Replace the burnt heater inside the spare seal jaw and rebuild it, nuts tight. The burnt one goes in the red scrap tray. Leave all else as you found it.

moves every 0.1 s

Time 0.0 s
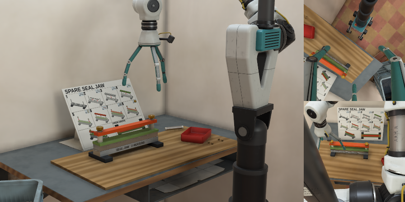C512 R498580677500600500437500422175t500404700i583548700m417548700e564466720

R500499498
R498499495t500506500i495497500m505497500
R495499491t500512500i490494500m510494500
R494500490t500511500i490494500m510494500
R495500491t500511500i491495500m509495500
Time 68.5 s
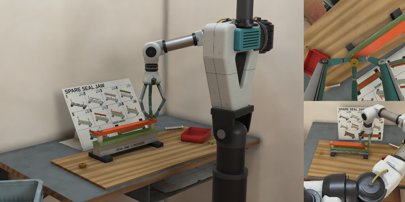C512 R499631757500600500406500534027t500481698i516511699m482511699e586536759

R501498499500483500500t500499500i502501500m499500500
Rt500498500i502500500m499501500
hold
hold
Rt500498500i502501500m498501500
R500499498501504500500t500498501
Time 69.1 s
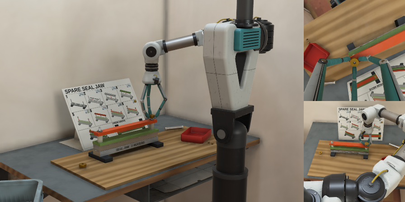C512 R500631758500600500403500524031t500478698i519511699m480511700e586536759

R500499498501523500500t500498501i502501501
R500499498500545500500t500498501
R500498498500563500500
R500499498500572500500e500499500
R500499499500574500500
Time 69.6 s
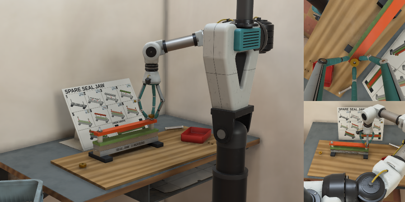C512 R500631757500600500432500573036t500475700i521512700m479512700e586537759

R500499498500575500500
R499498499500575500500
R500498498500575500500
R500498499501575500500e499500500
R500499498501575500500
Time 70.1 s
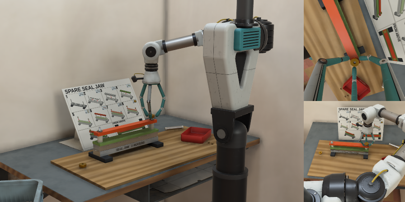C512 R499631757500600500528500596036t500475700i521512700m479512700e586537759

R500499499501576500500
R500499499500576500500e499500500
R500499499500576500500
R500498499500575500500
R500498498501575500500
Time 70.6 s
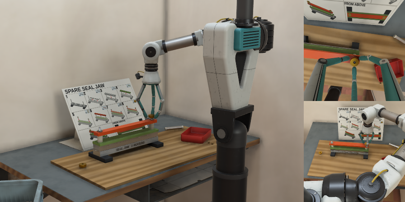C512 R499631758500600500597500525036t500475700i521512700m479512700e585536759

R500498498501575500500e500500500
R500499498501575500500
R500499499500575500500
R500499499500575500500e500500500
R501499499500575500500
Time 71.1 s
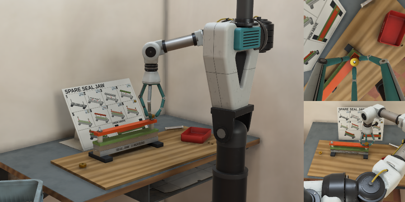C512 R499631758500600500571500430036t500475700i521512700m479512700e585536759

R501498499501575500500
R501498498501575500500
R501499498500575500500e500500500
R500499498500575500500
R500499498500576500500
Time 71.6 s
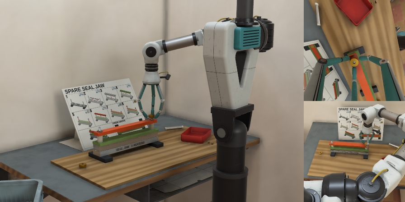C512 R499631758500600500476500403036t500475700i521512700m479512700e586536759

R500499498500575500500
R500498498500575500500e501499501
R501498499500573500500t500503500i497498500m503499500
R500498499500559500500t500505500i495497500m505498500
R501498498500542500500t500505500m504497500
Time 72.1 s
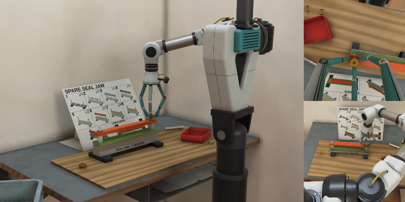C512 R499631758500600500406500467030t500478700i518511700m481511700e585535759

R501499498500524500500t500503499i496498499m504497499
Rt500509497i489494496m510494496
Rt500514495i482490493m518489493
Rt500516495i479489492m521486492
Rt500512496i482492493m517487493
Rt500509498i486495496m513489495
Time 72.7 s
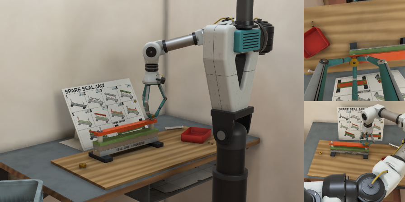C512 R499631757500600500401500488024t500482698i516508699m484511699e586535759

R500498499500488500500
R500498499500466500500t500510497
R500498499500445500500i485495495m513489495
R500498499500431500500
R500498499501427500500i488491495m516492494e499501500
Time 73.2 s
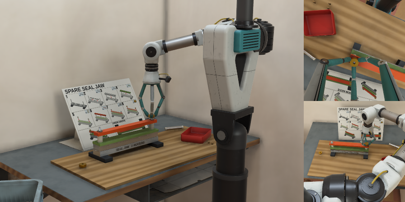C512 R500631758500600500423500436024t500482699i514511699m482508699e586536759

R499498499501425500500
R499498499500425500500i488489495m518493494
R499498499500425500500i487490495
R499498499500425500500t500511497e499502500
R499498498500425500500t500512497i484490494m518492494
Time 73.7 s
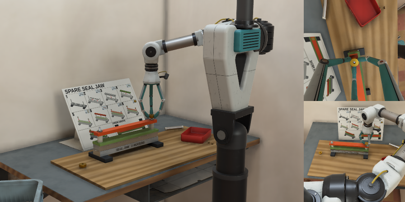C512 R500631758501600500505500400024t500482699i515510699m483509699e586536759

R499498498500424500500t500513496i483489493m519491493
R499498498500424500500i483488493m520491493e500501500
R500498498500424500500t500514495i481487492m521490492
R500498497500425500500
R500498497500425500500
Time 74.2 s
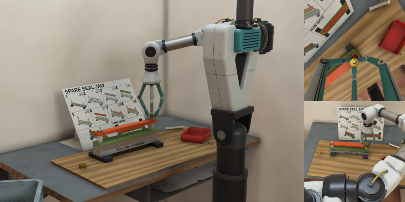C512 R499631758501600500589500453024t500482698i515510699m484510699e585536759

R500498497500425500500e501501500
R500498497499425500500
R500498497499425500500
R500498497499425500500
R501498497500425500500e502500501
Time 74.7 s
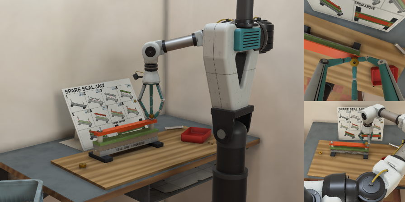C512 R499631758501600500580499560024t500482698i515510699m484510699e585537759

R501498497500424500500
R501498497500424500500
R501498498499425500500
R501498498499425500500t500513496m522490491e502500500
R501498498499425500500
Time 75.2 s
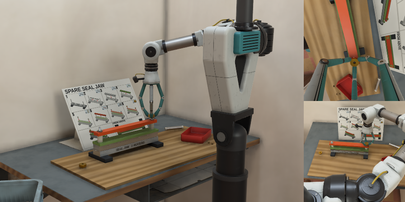C512 R499631758500600500499500600024t500482698i515510699m484510699e586537759

R501498498500425500500
R501498498500425500500
R501498498500425500500
R500498499500433500500t500507498i490493496m511495496
R500498499500448500500t500501500i500500501m500500501e500500500
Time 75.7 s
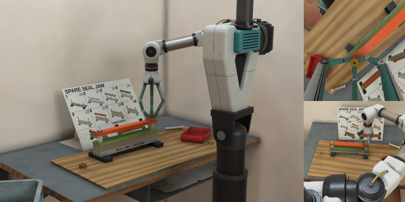C512 R499631758500600500411500545025t500482698i515510699m483510699e586537759

R500498499500467500500t500499500i501500500m499501500
Rt500499500i501500500
Rt500498499i502500499m499501499
Rt500498500i502501500m498501500
Rt500498500i502501500m498501500
R501499498t500498501i503502500
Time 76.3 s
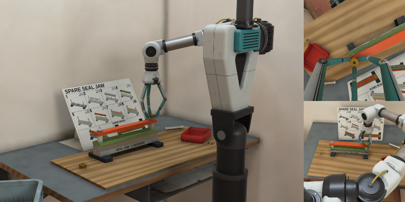C512 R499631758500600500403500525031t500478698i519511699m480512699e586537759

R501499498500503500500t500498501m499500500
R501499498500522500500t500498501i502501500m499500500
R500499498500544500500
R500499498501562500500t500499500
R500499498501570500500m499500500e499500500
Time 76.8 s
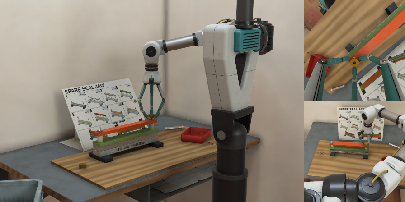C512 R499631758500600500419500558036t500476699i521513699m479512699e586537759

R500498498500572500500
R500498498500573500500
R500498499500573500500
R500499499500573500500e499500500
R500499499500573500500
